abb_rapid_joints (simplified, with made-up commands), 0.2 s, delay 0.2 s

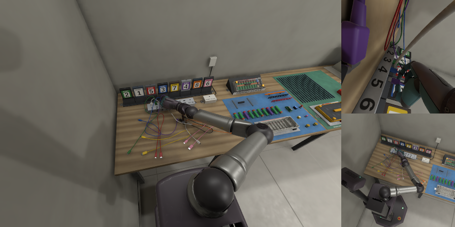R joints 61 101 70 98 79 10 103, 671 42 69, 96 6 -28, -2 99 13, 3, tips 16 33 107, 20 58 109, 7 46 62, -10 43 55, -22 42 50. Torso joints 684. Base. Camera 16 138 763, 60 -12 -79, -19 -98 0
MoveAbsJ [61.2,101.1,70.2,97.9,78.9,9.5,102.9], v10, fine, tool0;
g_MoveTo 3.3;
Set_thumb [16.1,33.4,106.6];
Set_index [19.8,57.9,108.7];
Set_middle [6.7,45.6,62.4];
Set_ring [-10.2,43.4,55.0];
Set_little [-22.4,42.2,50.0];
Set_torso [684.3];
Set_base [0.0,0.0,0.0];

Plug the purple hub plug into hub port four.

MoveAbsJ [61.1,102.0,70.7,97.8,79.2,8.9,101.8], v20, fine, tool0;
g_MoveTo 0.0;
Set_thumb [19.2,45.0,101.1];
Set_index [20.8,45.9,101.4];
Set_middle [6.2,45.5,62.0];
Set_ring [-10.4,43.6,54.8];
Set_little [-22.0,42.3,49.9];
Set_base [-0.1,-0.1,0.0];
